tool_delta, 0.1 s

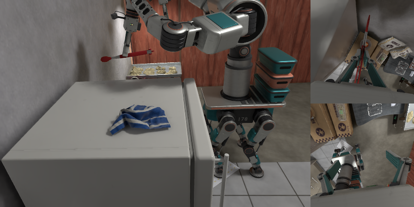R 69 230 1653, 15 99 -1, 6 0 100, 144. L -177 298 1136, -30 95 -7, -20 1 98, 11. Camera 1238, -3 47 88, 100 7 0

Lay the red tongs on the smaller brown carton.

R500500500500500500501 L491567515500500498495
